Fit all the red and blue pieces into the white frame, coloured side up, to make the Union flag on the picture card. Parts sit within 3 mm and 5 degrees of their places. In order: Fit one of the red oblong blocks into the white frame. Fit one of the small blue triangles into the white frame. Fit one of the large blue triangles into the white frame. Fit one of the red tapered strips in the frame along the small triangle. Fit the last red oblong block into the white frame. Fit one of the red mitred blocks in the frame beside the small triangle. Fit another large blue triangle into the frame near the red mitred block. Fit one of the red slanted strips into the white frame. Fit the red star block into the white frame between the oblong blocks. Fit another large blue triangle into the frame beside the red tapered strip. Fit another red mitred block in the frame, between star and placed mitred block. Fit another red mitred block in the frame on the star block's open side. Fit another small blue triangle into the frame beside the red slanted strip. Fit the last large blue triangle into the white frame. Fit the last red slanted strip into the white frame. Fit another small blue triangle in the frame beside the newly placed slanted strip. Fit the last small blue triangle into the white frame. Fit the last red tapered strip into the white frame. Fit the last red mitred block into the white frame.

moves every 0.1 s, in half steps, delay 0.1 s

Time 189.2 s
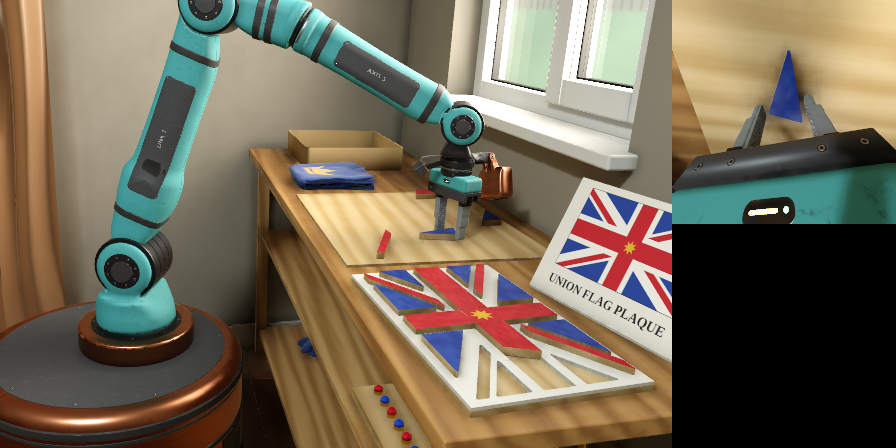C517 R565609593500600500447500585054

R497496499500500500460
R498496501499500498490
R497496499501500497490
R498498501502500499490
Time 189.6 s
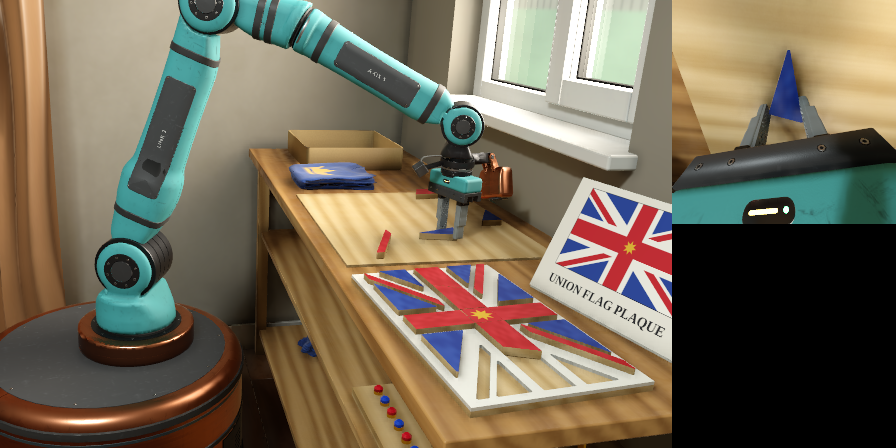C517 R565609593499600500447500585041

R497498499500500500500
R498498501
hold
hold
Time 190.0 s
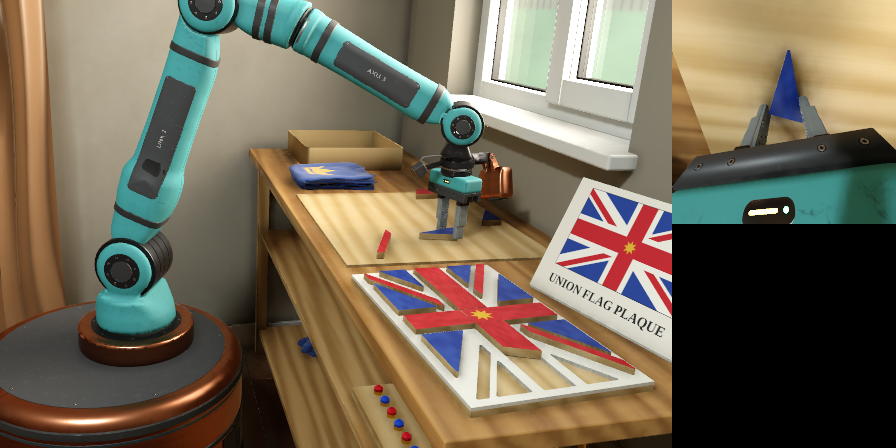C517 R565609593500600500447500585041

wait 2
R498488501
R497476499
R497456497500502500500
R496442491500504500500
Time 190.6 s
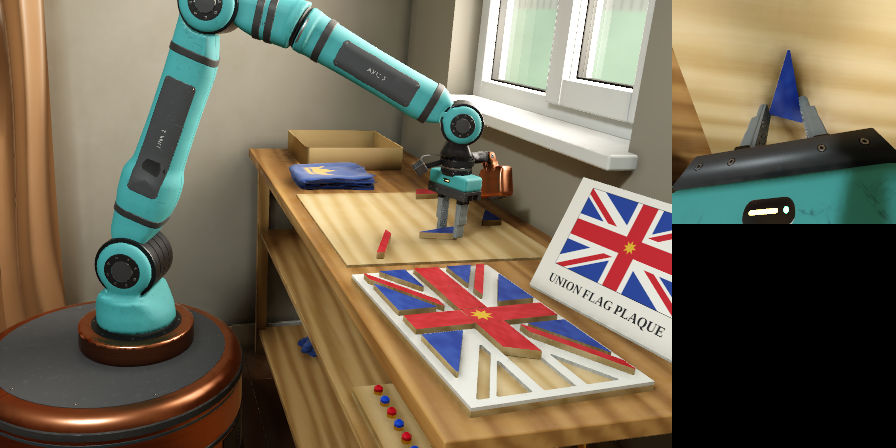C517 R565608593500600500447500585041

R495432472500510500500
R493430447500518500500
R490440413500524500500
R491454389500528500500
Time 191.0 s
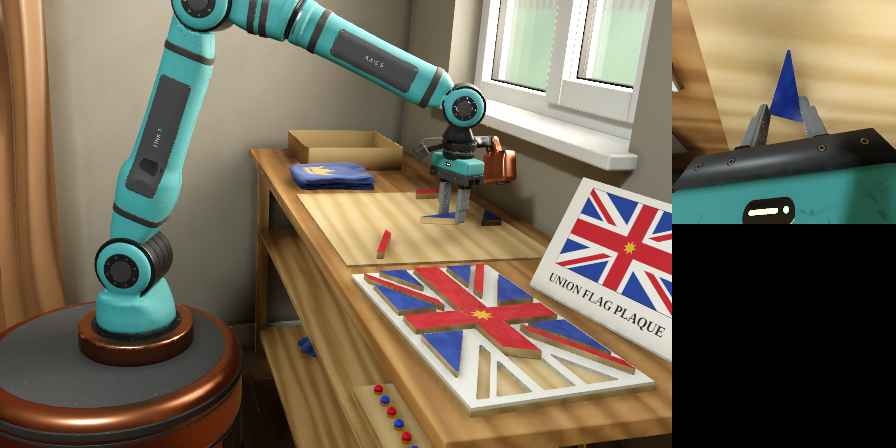C517 R565599591500600500449500586041

R492472371500530500500
R495486362500532500500
R496492359498532501500
R498496360497532499500
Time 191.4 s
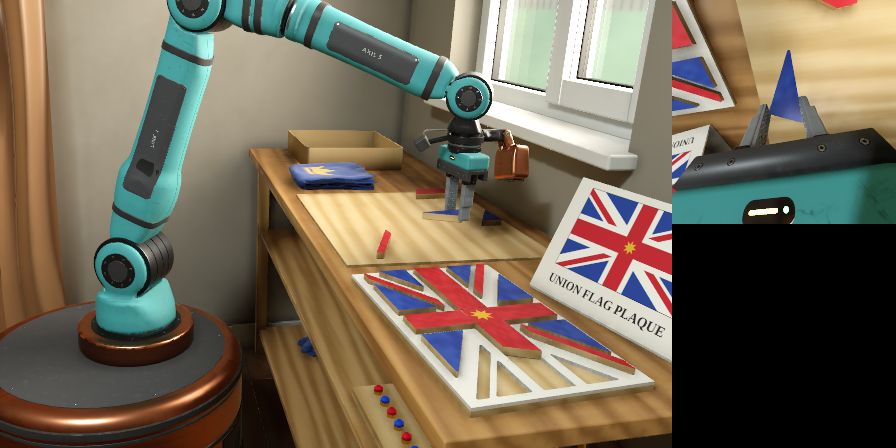C517 R563592570500600501466499594041

R501496361497532499500
R505498360497532499500
R507498361498530501500
R510498362498530501500
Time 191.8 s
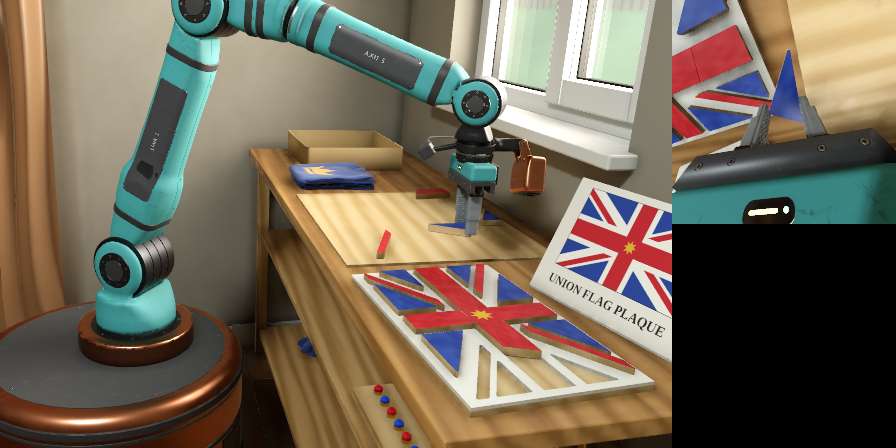C517 R564592547500600501484499599041

R514498362498530501500
R517498363500532500500
R521498363499532498500
R521498363499532498500
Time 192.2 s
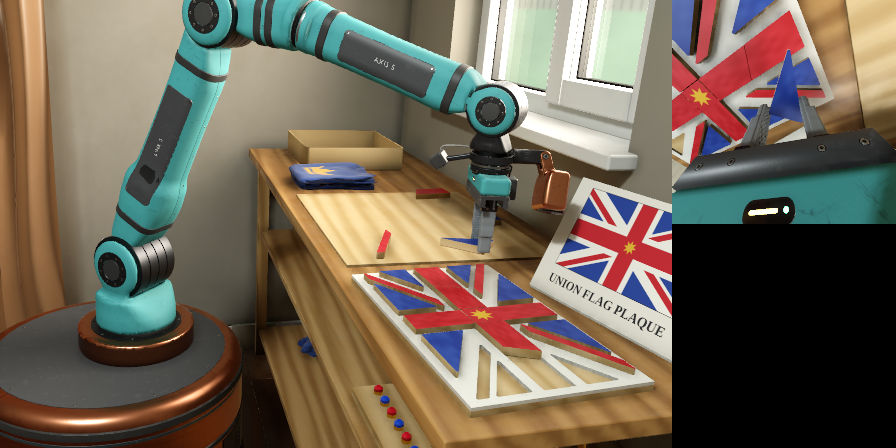C517 R566592524500600500502500600041

R524496365497532499500
R529496365498530501500
R531498366498530501500
R535498364498530501500
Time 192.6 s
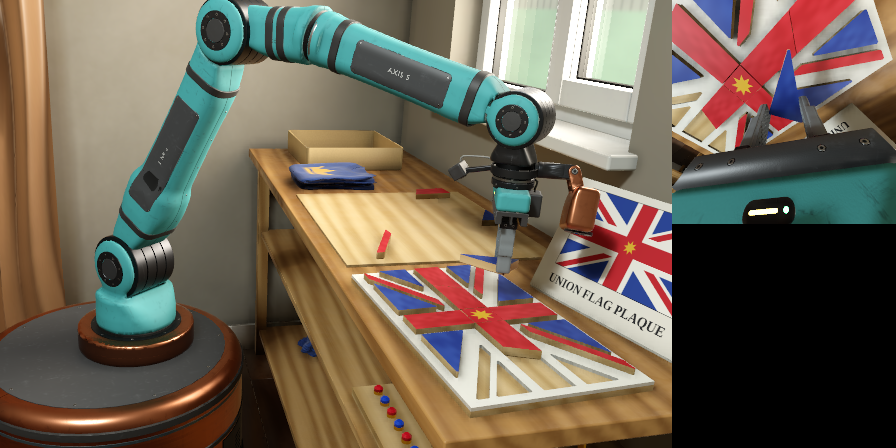C517 R570592501500600500520500598041

R536498366500532500500
R538498367499532498500
R542502370499532498500
R544508371498532501500
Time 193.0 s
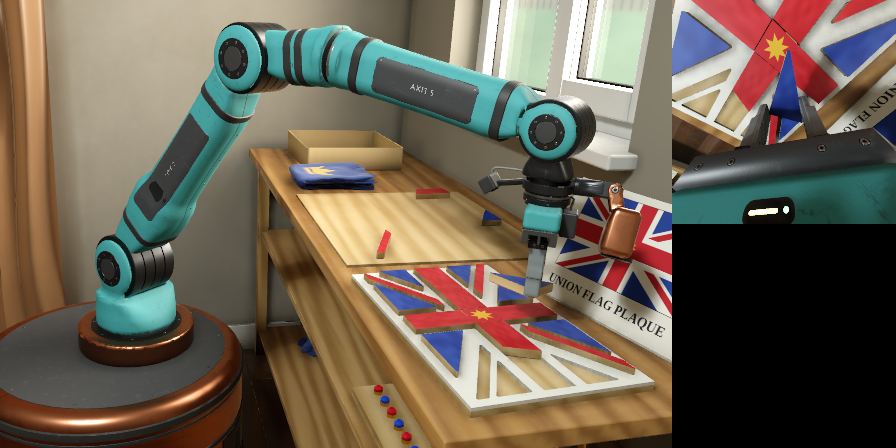C517 R576592479500600501537499593041

R544516382498530501500
R540524393498530501500
R534530415499526498500
R524532434499524498500
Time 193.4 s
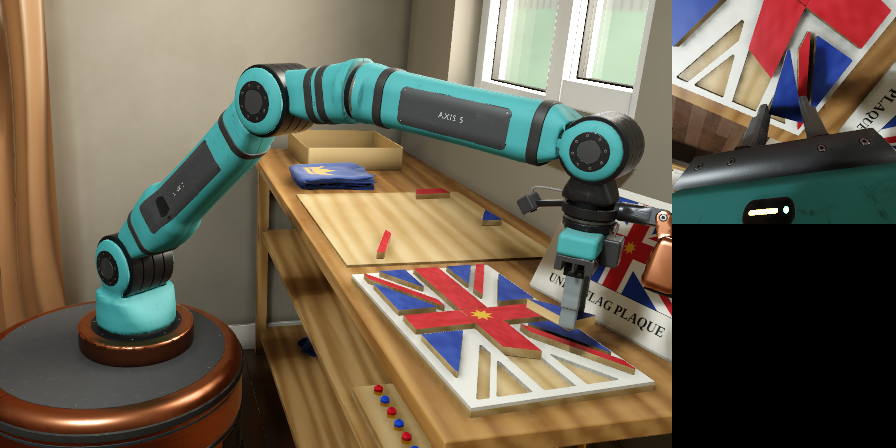C517 R583595459500600500553500585041

R517532456500518500500
R509530475500512500500
R504522490
R500516496
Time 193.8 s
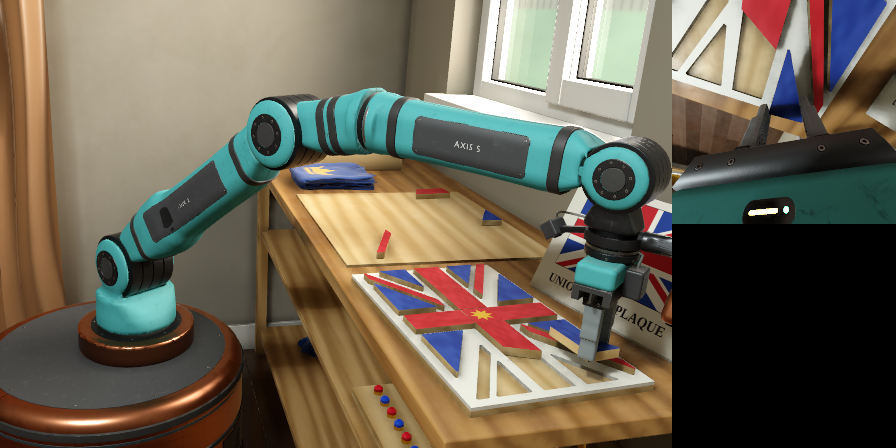C517 R587600450500600500562500578041

hold
R498502501
hold
hold
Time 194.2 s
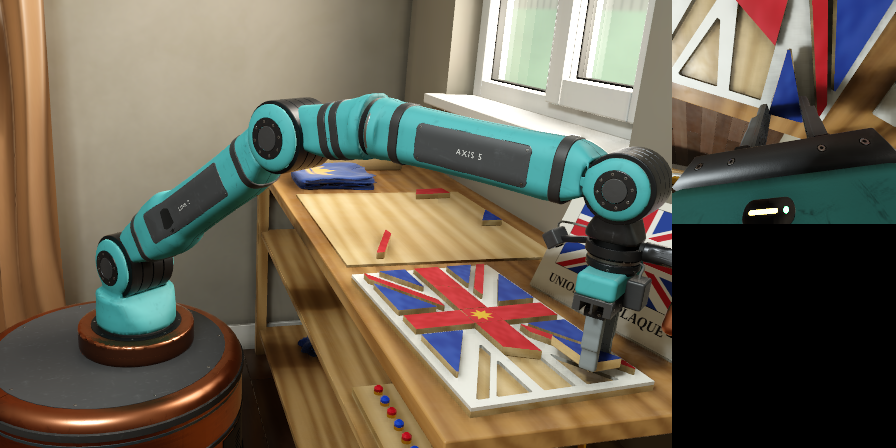C517 R588603449500600500564500577041

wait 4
R498502501500504500500
R498508501500506500500
R498514501500506500500
R498516501
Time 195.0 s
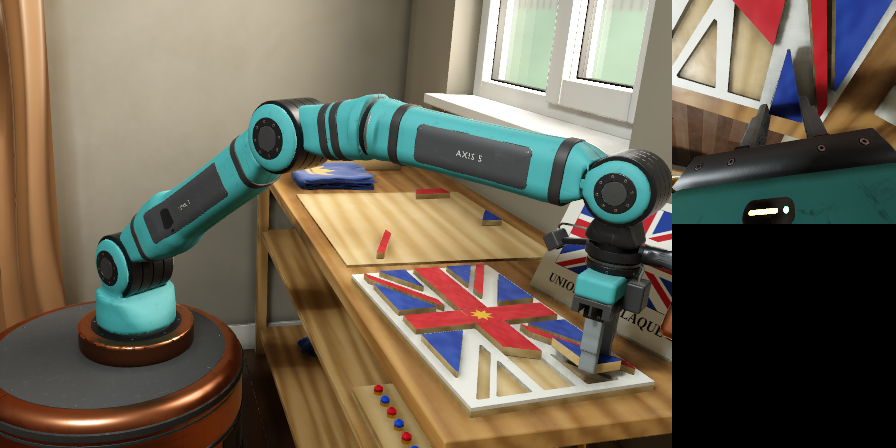C517 R588604449500600500565500576041

R498514501
R498512501
R497510499
R497508499500500500510
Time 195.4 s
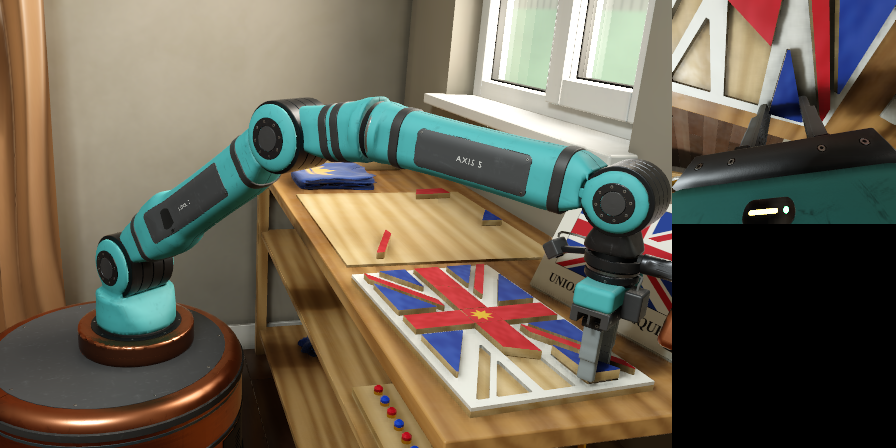C517 R588607449500600500566500575041

R497504499500500500507
hold
R496498502
hold
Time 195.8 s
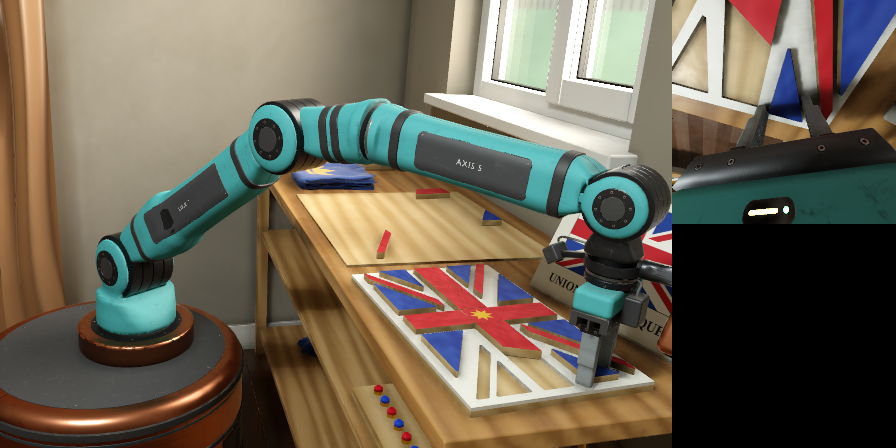C517 R588608449500600500566500575048

hold
R498496501
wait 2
R498490501
R498482501
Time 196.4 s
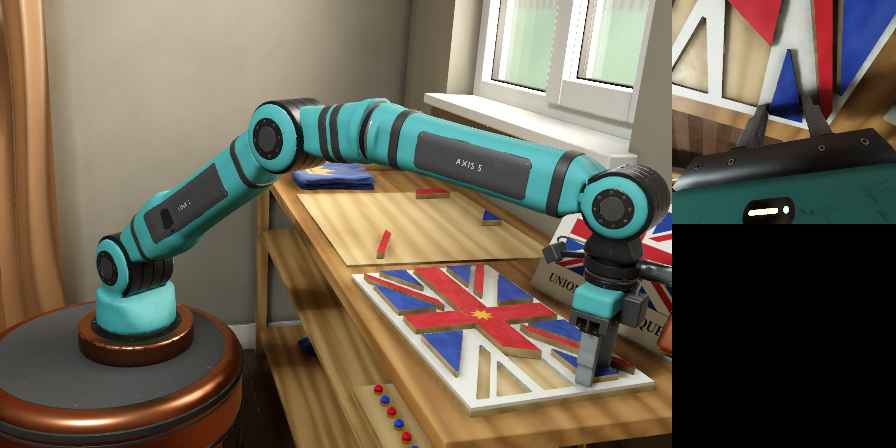C517 R588608449500600500566500575048

R497470503499502498500
R496462510499504498500
R489454531500510500500
R484454556500516500540
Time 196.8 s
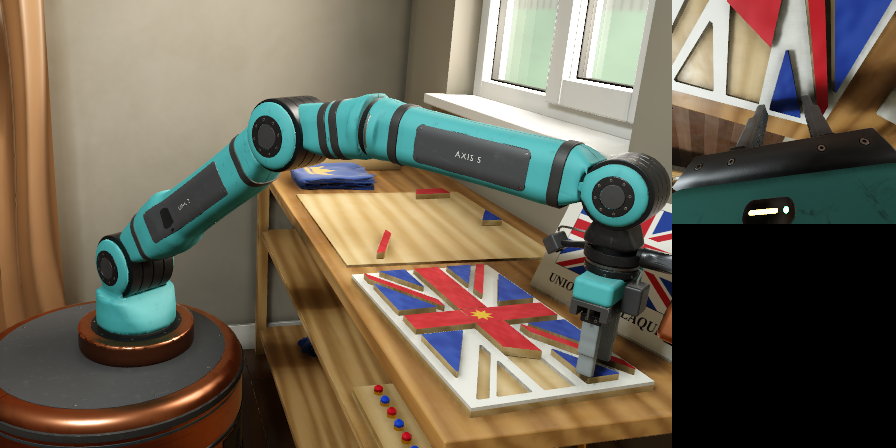C517 R588604450500600500567500574048

R478460587500524500540
R473466613500528500540
R470478631500530500534
R469488640500530500500
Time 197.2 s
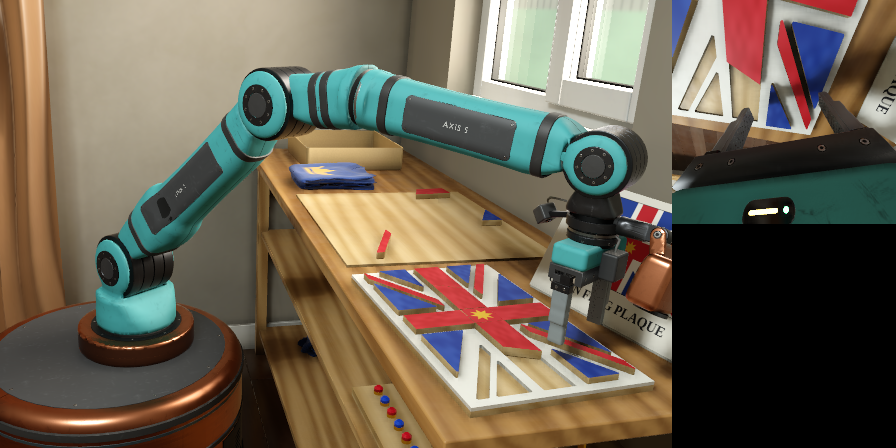C517 R584598464500600500576500565103

R472494641500530500500
R473496643500530500500
R477496644500530500500
R478496645500530500500
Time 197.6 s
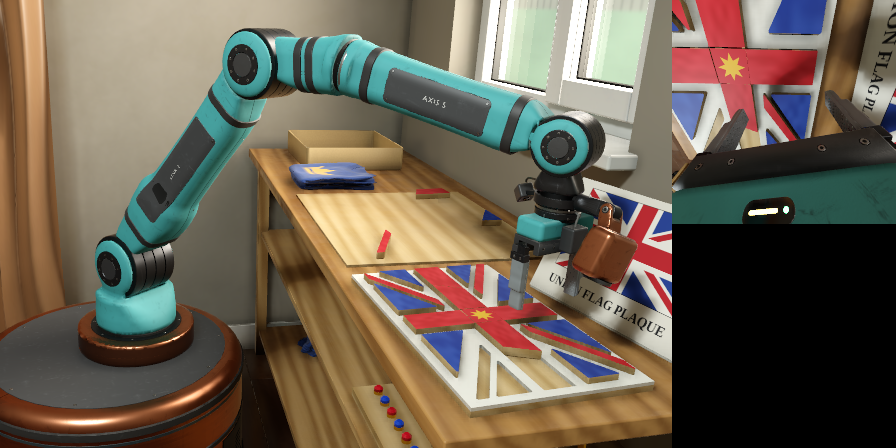C517 R580598487500600500586500551108

R479496643502530499500
R482496644502530499500
R485496642502526499500
R488496644500522500500
